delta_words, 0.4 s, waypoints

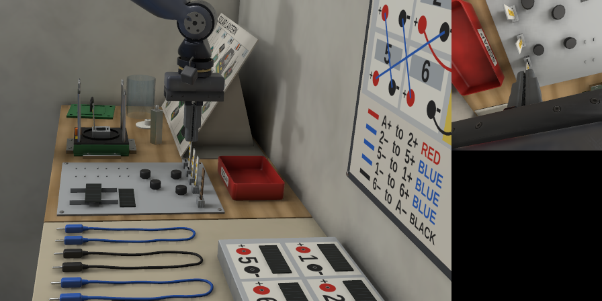R -41 392 1269, 0 100 0, -98 0 -20, 2. Base. Camera 1283, 2 31 95, 100 -7 0

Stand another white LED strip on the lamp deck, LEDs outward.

R left 31 up 69 away 26 ccw 29 close 2 B500500500
